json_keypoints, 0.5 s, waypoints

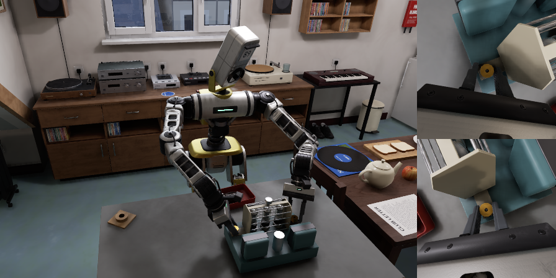R 636 -99 75, 9 49 -86, 98 -18 0, 24. L 624 137 74, 43 -25 -87, -50 -86 0, 32. Base. Camera 1403 -371 856, -86 20 -47, 21 98 1
{"right": {"points": [625.3, -158.6, 178.7, 614.2, -95.3, 74.9, 657.7, -103.2, 74.9]}, "left": {"points": [572.3, 166.4, 177.5, 611.3, 114.1, 73.5, 637.5, 159.2, 73.7]}, "base": [0.0, 0.0, 0.000]}

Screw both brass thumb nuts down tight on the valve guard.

{"right": {"points": [591.3, -139.4, 178.8, 628.7, -91.4, 74.9, 642.3, -106.1, 74.9]}, "left": {"points": [602.1, 193.0, 177.8, 616.7, 134.2, 73.7, 635.2, 142.0, 73.8]}}
